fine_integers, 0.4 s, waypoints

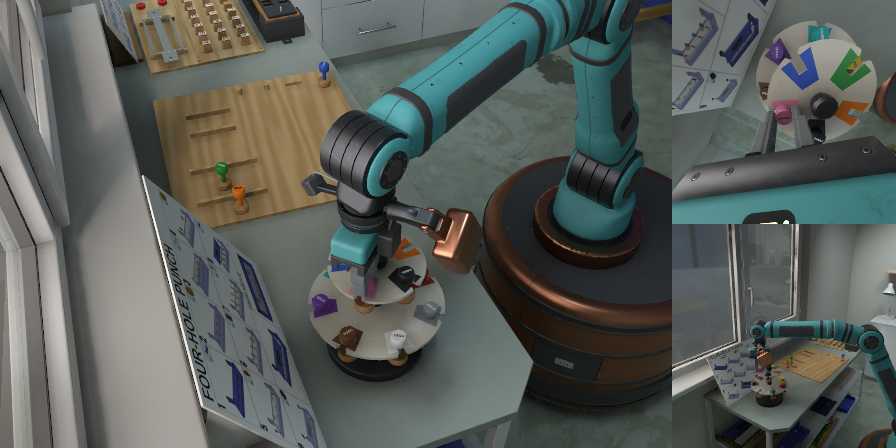R 803 367 208, -1 0 -100, -72 -70 1, 22. Camera 1050 970 956, -23 -67 -70, -94 35 -2
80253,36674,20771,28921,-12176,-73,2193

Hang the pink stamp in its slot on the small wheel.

80221,36604,20839,28970,-12197,3,3693
